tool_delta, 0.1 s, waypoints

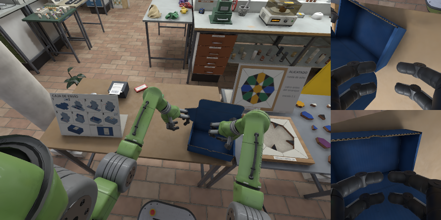R 255 646 352, -23 92 32, -91 -32 26, 6, tips 18 -11 131, 18 11 130, -18 10 130, -18 -10 131. L 86 644 410, 56 83 -1, -82 55 -16, 28, tips 18 22 130, 18 -22 130, -18 -22 131, -18 22 130. Base. Camera 802, 0 79 62, 100 0 0

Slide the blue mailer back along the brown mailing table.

R500500500500500500501t500500500i500500500m500500500r500500500 L497501492504501495501t500501500i500500500m500500500r500501500 B500500500
